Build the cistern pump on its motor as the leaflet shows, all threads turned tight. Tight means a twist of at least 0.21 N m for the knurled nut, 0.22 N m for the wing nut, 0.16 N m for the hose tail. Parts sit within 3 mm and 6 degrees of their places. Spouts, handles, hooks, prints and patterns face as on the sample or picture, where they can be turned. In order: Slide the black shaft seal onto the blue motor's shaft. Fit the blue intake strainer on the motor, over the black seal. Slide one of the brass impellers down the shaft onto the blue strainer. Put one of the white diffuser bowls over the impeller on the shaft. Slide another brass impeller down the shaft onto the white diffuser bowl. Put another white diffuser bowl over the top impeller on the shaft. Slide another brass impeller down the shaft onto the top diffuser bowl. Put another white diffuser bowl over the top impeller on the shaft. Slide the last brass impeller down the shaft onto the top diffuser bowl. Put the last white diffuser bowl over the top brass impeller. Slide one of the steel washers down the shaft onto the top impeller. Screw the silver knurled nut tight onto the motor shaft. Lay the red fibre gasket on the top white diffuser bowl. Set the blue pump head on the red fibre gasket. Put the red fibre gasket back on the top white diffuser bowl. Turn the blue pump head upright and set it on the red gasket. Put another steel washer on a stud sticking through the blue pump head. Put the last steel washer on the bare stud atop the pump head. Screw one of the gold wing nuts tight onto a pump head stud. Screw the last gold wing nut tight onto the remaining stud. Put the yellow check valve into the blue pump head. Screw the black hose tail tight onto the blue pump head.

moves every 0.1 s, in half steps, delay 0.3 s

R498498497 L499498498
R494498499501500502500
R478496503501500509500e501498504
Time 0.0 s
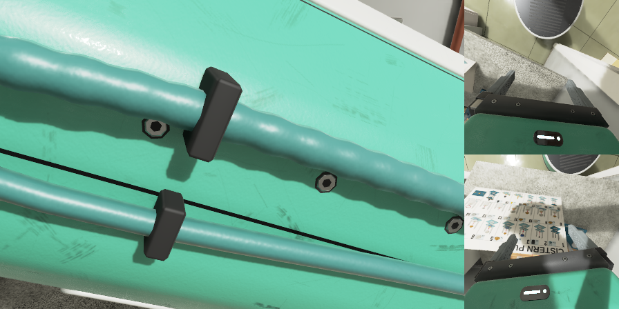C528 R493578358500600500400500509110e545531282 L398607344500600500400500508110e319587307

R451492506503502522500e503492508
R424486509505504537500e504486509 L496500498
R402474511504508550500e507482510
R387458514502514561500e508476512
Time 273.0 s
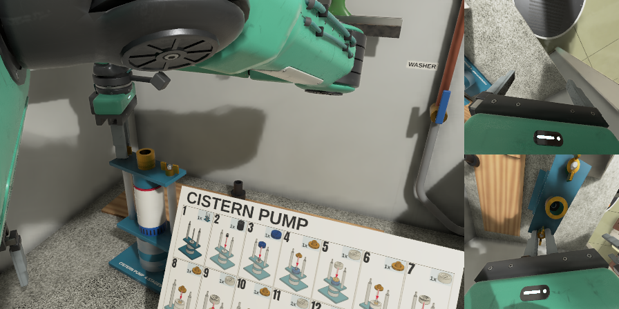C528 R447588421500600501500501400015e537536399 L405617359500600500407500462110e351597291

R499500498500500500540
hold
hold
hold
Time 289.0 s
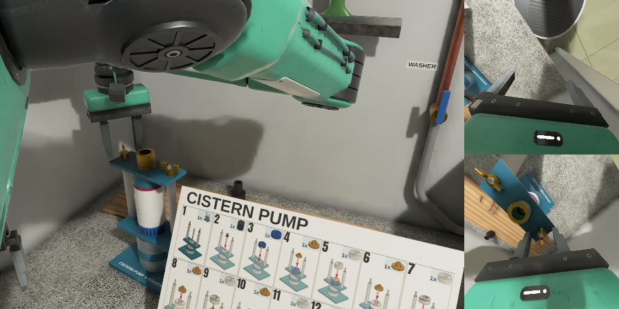C528 R447587421499600500413499451046e537540397 L405617359500600500407500462110e351597291

R515458495497494499500
R532484493495488498500
R551510493494482494500
R571530491491474492500
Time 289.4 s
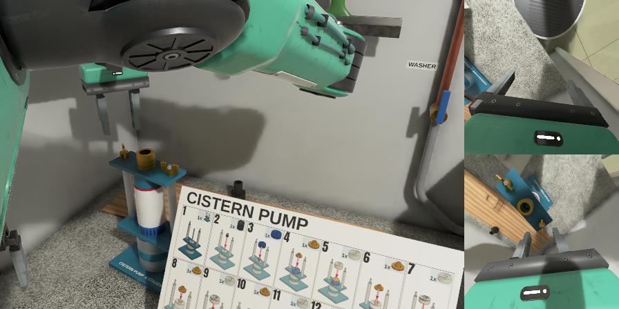C528 R447574421499600500413499450046e537536399 L404617359500600500407500462110e351597291

R585544488489470491500
R593548487490466489500
R593548487490466489481
R594548489492466488500
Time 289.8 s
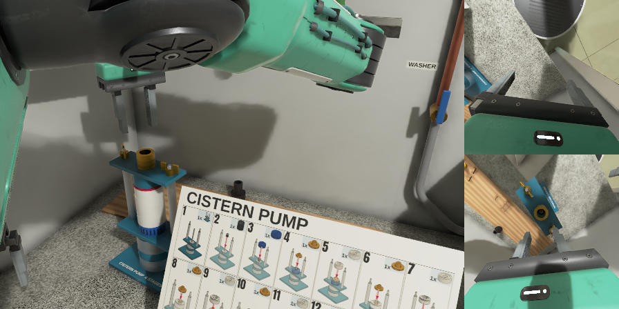C528 R458575420503600495420500439046e544533395 L404617359500600500407500462110e351597291

R595548489491466486500
R596548490491464486500
R596548490493466486500
R596548490495466485500
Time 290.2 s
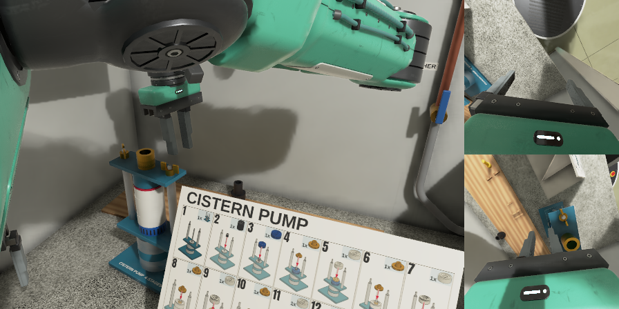C528 R477586418513599490438500422027e556530387 L405617359500600500407500462110e351597291

R596548490495466485500
R595546493497466484500
R595546493497466484500
R595546495497466486500
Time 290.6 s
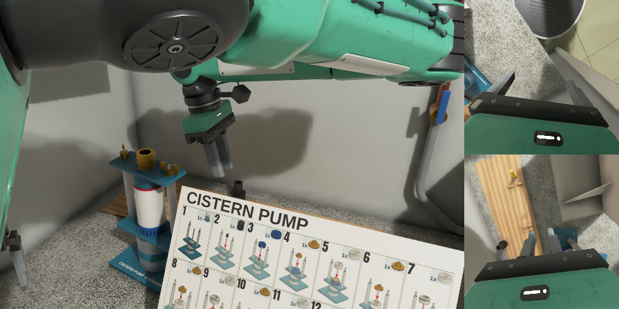C528 R498597416526596489460500408027e564525379 L405617359500600500407500462110e351597291

R595546495499464485500
R595546493500464483500
R593546494501466483500
R594546495501466485500
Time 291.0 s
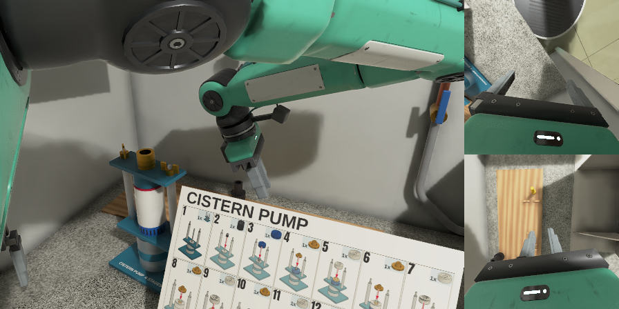C528 R521609416539592496487501401027e572520371 L405617359500600500407500462110e351597291

R590546497504466486500
R585546496504468486500
R568548496504474488500
R547552496504482492500
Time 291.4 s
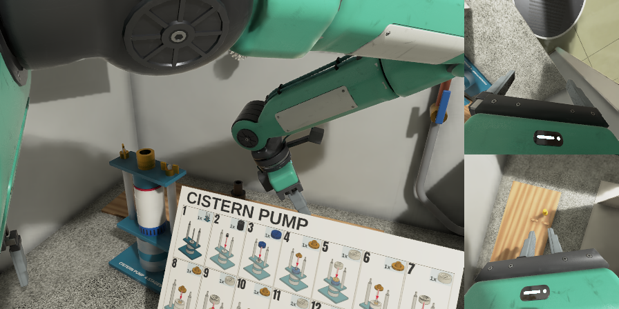C528 R539619415548587506510501400027e575518367 L405617359500600500407500462110e351597291

R525548498503490497500
R510538499501496497500e489520512
R501522497
R497508499
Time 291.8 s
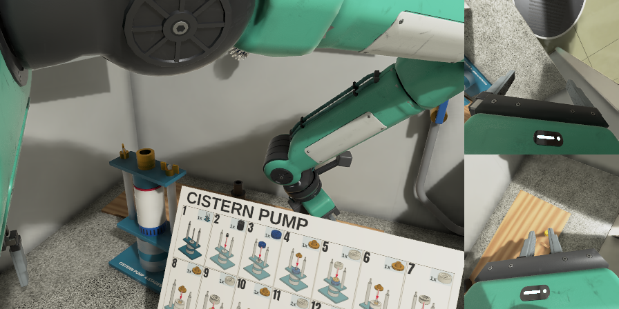C528 R554630415553583518529502404027e576518365 L405617359500600500407500462110e351597291

hold
hold
hold
hold
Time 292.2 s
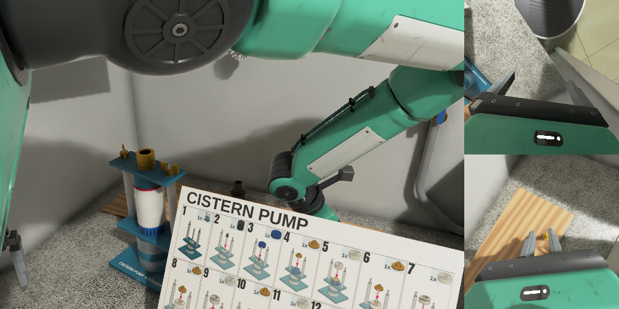C528 R555636415554582519531502405027e574521366 L404617360500600500407500462110e351597291

R502502493498500501500
R505508490
R505518490
R502524493500502500500
R501520496
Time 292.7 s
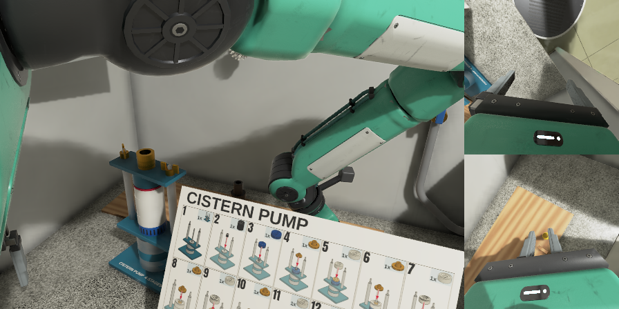C528 R556636414553583518531501405027e574521366 L404617359500600500407500462110e351597291

R501512497
hold
hold
R499496496500500500473
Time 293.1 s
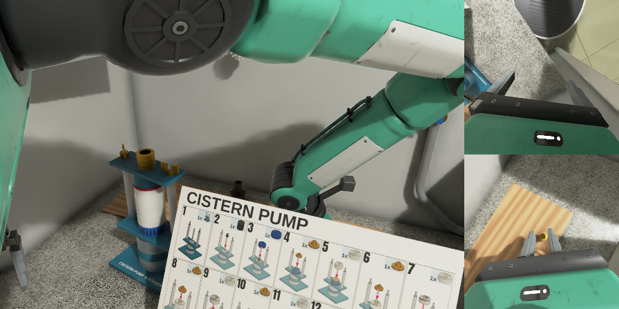C528 R556641414553583518530501405027e573523367 L405617359500600500407500462110e351597291

hold
R499498498
hold
R497496499
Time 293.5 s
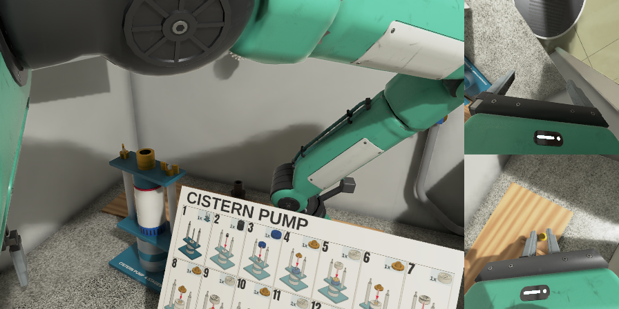C528 R556641413553583518530501405012e573524367 L405617359500600500407500462110e351597291

R497484499
R499470498
R499448498500498500500
R499432498499496498500
R498432501499484498500
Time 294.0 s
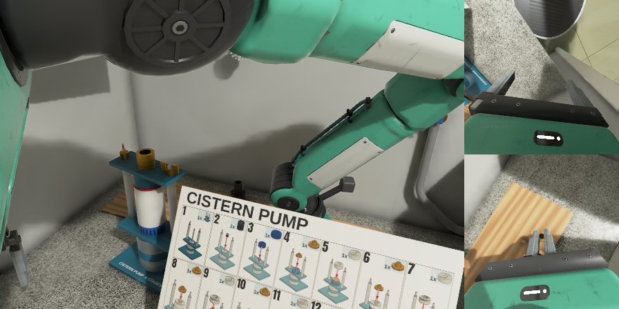C528 R556640414553583518530501405010e573523367 L405617359500600500407500462110e351597291

R494442502499472498500
R482450504502470499500
R465456503502476499500
R441454501500484500500
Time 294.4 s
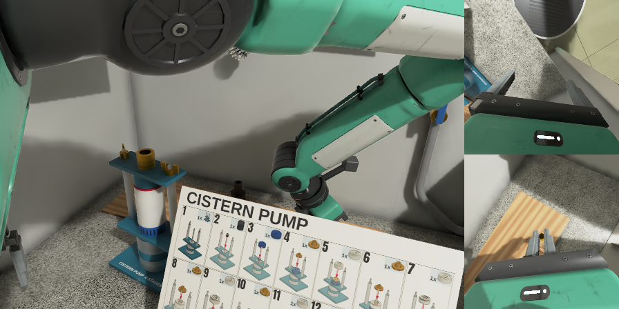C528 R556629414553582520535501406010e577515363 L405617359500600500407500462110e351597291

R419450498500490500500
R408444498500494500500
R404444497499496498500
R402442498499494498500
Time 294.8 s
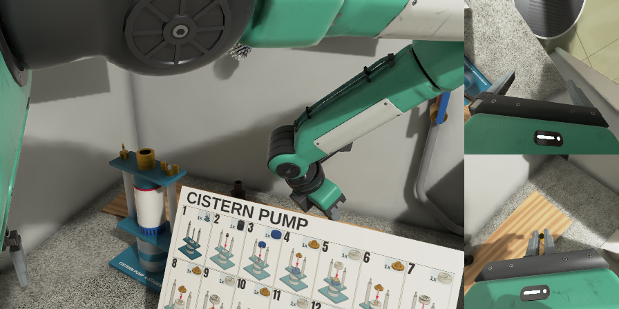C528 R549619414549582530551501414010e579509361 L405617359500600500407500462110e351597291

R401442496500494500500
R404442497500494500500
R402442498500494500500e465536546
R402444498500494500500
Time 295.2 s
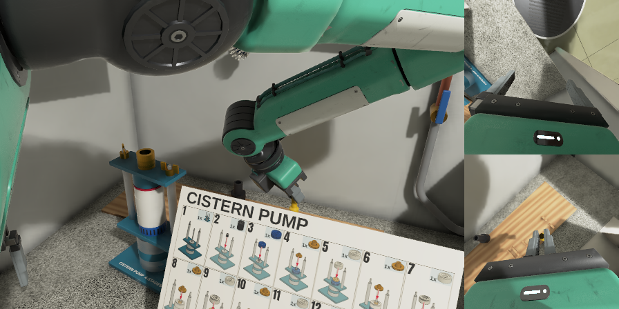C528 R527605414547582532556500417010e575516367 L404617359500600500407500462110e351597291

R402444498500494500500
R404444497500494500500
R404444497500494500500
R412448496500496500500
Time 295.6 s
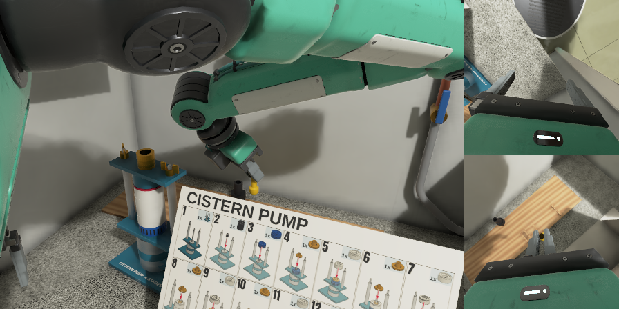C528 R506593414546582534559501420010e567524377 L405617359500600500407500462110e351597291

R420454496500496500500e435512558
R423456497500496500500e432470572
R419452498500494500500e424442581
R417450499500494500500e416432577
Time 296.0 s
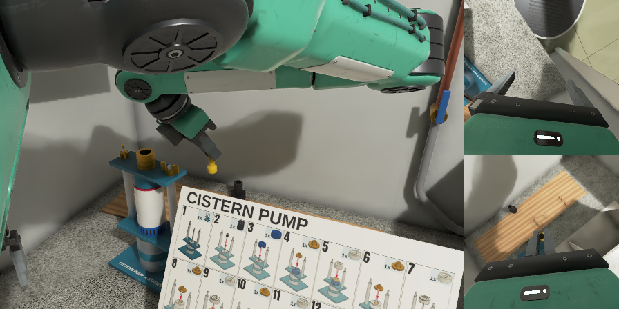C528 R489583414545582536562500422010e557530386 L404617359500600500407500462110e351597291

R423454497500496500500e418438564
R433460495500496500500e430448549
R452480495e450468532
R472500497e468486517
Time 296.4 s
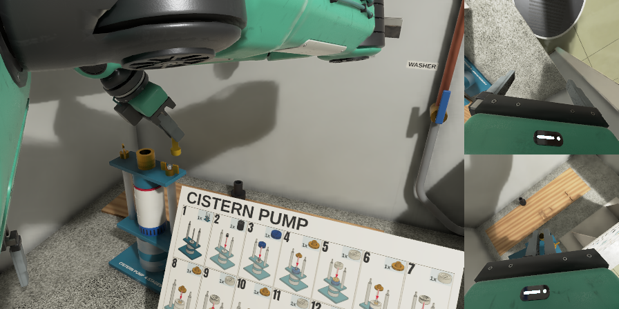C528 R471572414543582538566500425010e536518405 L404617360500600500407500462110e351597291

R487512498e484492510
R495514498e491494505
R499508498e496498501
Re500500500
